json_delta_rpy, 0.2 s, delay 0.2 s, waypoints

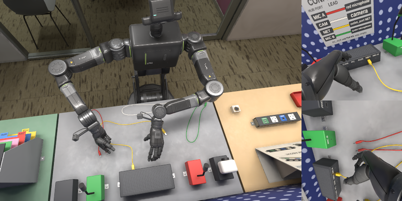R 558 -319 920, 67 67 -31, -3 -40 -92, 51, tips 15 9 127, 17 101 125, 5 50 98, -9 36 67, -20 35 60. L 582 -120 931, 29 -39 -87, -96 -11 -27, 96, tips 15 12 123, 21 -106 124, 4 -106 125, -13 -107 122, -28 -104 102. Base. Camera 744 -143 1851, -44 8 -90, 14 99 2

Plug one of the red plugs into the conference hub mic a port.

{"right": {"position": {"x": 0.3, "y": 0.3, "z": -0.1}, "rotation": {"roll": 0.2, "pitch": -0.2, "yaw": 0.0}, "grip": 0.74, "thumb": {"thumb_x": 0.2, "thumb_y": -21.4, "thumb_z": -4.1}, "index": {"index_x": -1.1, "index_y": 4.2, "index_z": -1.0}, "middle": {"middle_x": 0.9, "middle_y": -7.1, "middle_z": -23.7}, "ring": {"ring_x": -0.5, "ring_y": 3.7, "ring_z": -0.9}, "little": {"little_x": -0.7, "little_y": 2.5, "little_z": -1.4}}, "left": {"position": {"x": 0.2, "y": 0.3, "z": -0.1}, "rotation": {"roll": 0.0, "pitch": 0.1, "yaw": 0.3}, "index": {"index_x": 0.0, "index_y": 0.1, "index_z": 0.0}, "middle": {"middle_x": 0.0, "middle_y": 0.1, "middle_z": 0.0}, "little": {"little_x": 0.0, "little_y": 0.1, "little_z": 0.0}}, "base": {"forward": 0.5, "left": 0.0, "turn_left": 0.0}}
